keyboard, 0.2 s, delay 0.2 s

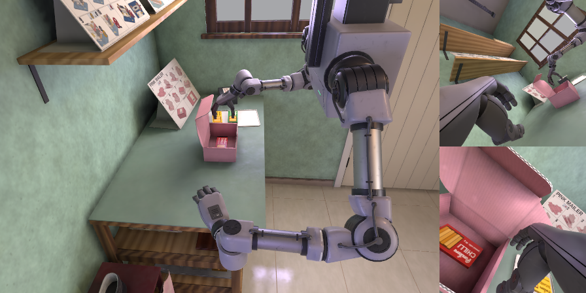R -5 740 1308, 0 100 0, -100 0 8, 75, tips 15 2 124, 25 91 126, 5 92 126, -15 92 122, -37 91 108. L -54 681 649, -28 62 73, 23 79 -57, 36, tips 15 -21 124, 23 -72 125, 5 -73 125, -13 -73 122, -34 -73 109. Base. Camera 1653, -2 58 81, 100 4 0

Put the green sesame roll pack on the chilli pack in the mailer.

R> d15 f11 w43 L> x1
